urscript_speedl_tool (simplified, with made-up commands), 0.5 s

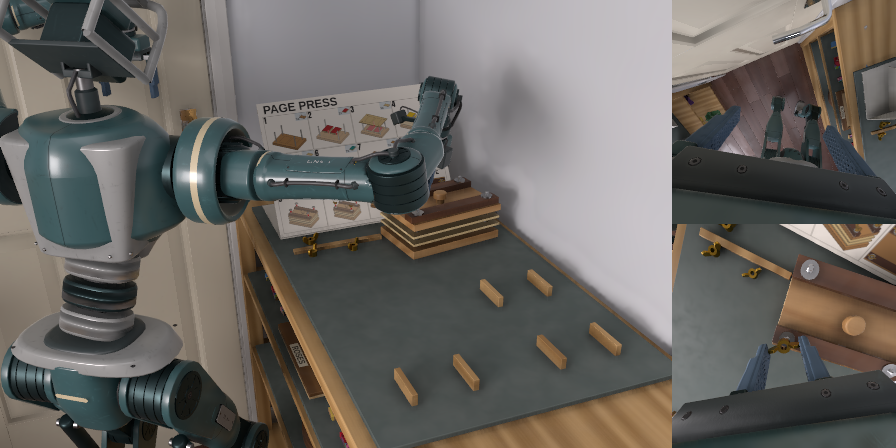R 140 561 1307, -16 98 10, 57 0 82, 39. L -473 398 1566, 0 100 0, 96 0 -28, 110. Base. Camera 708, -2 43 90, 100 4 0

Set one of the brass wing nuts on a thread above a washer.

right: speedl(in_tool([-0.001, 0.007, 0.019, -0.03, 0.01, 0.01]), a=5)
right: rq_move(178)
left: speedl(in_tool([0.000, 0.000, 0.000, 0.00, 0.00, 0.00]), a=5)
left: rq_move(0)
set_base([0.000, 0.000, 0.000])
